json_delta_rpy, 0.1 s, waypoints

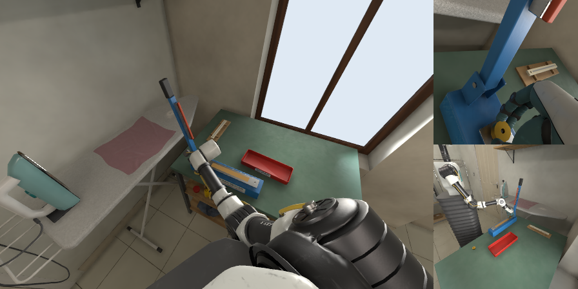R 549 -294 96, 0 0 -100, 91 -42 0, 20, tips 16 28 124, 24 63 125, 6 63 125, -10 40 59, -21 40 53. Base. Head -33 46. Camera 59 -47 792, 58 -37 -72, -54 -84 0

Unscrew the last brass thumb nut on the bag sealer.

{"arm": {"position": {"x": 0.0, "y": -0.6, "z": 0.3}, "rotation": {"roll": -0.2, "pitch": -0.2, "yaw": 35.3}, "grip": 0.06, "thumb": {"thumb_x": -1.0, "thumb_y": 16.0, "thumb_z": -4.4}, "index": {"index_x": -1.0, "index_y": -7.3, "index_z": -2.0}, "middle": {"middle_x": -0.5, "middle_y": -8.4, "middle_z": -3.0}, "ring": {"ring_x": -0.1, "ring_y": 0.6, "ring_z": -1.2}, "little": {"little_x": 0.0, "little_y": 1.0, "little_z": -1.7}}, "base": {"forward": 0.0, "left": 0.5, "turn_left": 0.0}, "head": {"pan": 0.6, "tilt": -0.1}}
